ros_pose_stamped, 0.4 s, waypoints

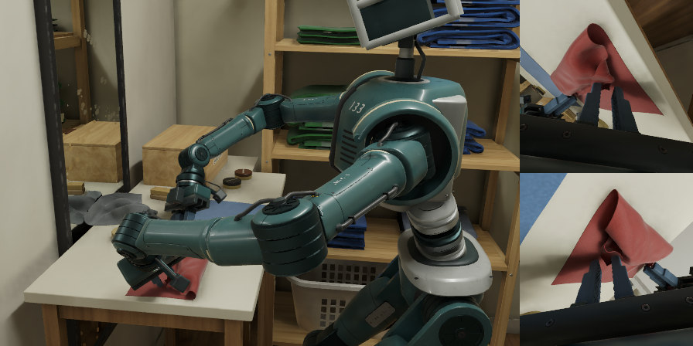R 490 21 27, -1 67 -74, -78 46 43, 16. L 478 201 29, 0 -69 -72, 76 47 -45, 16. Base. Camera 191 1116 542, 11 -95 -30, -99 -12 2
right_pose: {position: {x: 0.4898, y: 0.0213, z: 0.0269}, orientation: {x: -0.404, y: 0.841, z: 0.326, w: 0.151}}
right_gripper: {position: 0.0158}
left_pose: {position: {x: 0.4782, y: 0.2013, z: 0.0294}, orientation: {x: 0.388, y: 0.843, z: -0.337, w: 0.157}}
left_gripper: {position: 0.0161}
base: {forward: 0.0000, left: 0.0000, turn_left: 0.000}

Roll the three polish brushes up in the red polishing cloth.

right_pose: {position: {x: 0.5066, y: 0.0108, z: 0.0506}, orientation: {x: -0.562, y: 0.779, z: 0.234, w: 0.149}}
right_gripper: {position: 0.0188}
left_pose: {position: {x: 0.4972, y: 0.2114, z: 0.0530}, orientation: {x: 0.349, y: 0.891, z: -0.268, w: 0.109}}
left_gripper: {position: 0.0191}
